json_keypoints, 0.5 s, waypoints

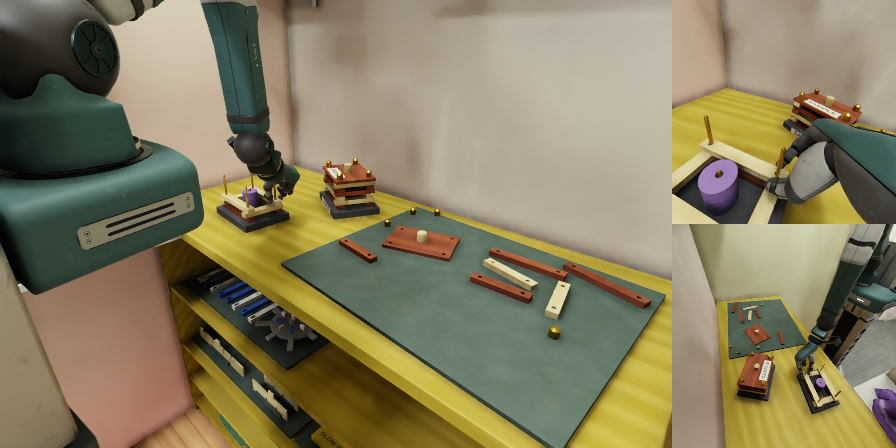R 556 226 62, 12 49 -86, 97 -22 0, 8, tips 15 29 124, 15 60 127, 7 45 62. Base. Camera -106 -461 424, 72 55 -42, 60 -80 -1
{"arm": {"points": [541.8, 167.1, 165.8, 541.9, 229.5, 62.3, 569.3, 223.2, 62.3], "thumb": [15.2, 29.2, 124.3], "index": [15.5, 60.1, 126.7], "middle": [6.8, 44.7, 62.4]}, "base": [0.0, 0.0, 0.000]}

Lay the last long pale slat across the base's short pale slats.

{"arm": {"points": [541.7, 167.7, 165.6, 534.5, 231.6, 62.0, 576.8, 221.8, 62.1], "thumb": [15.1, 21.3, 124.3], "index": [15.4, 71.6, 125.5], "middle": [6.9, 43.7, 67.7]}}
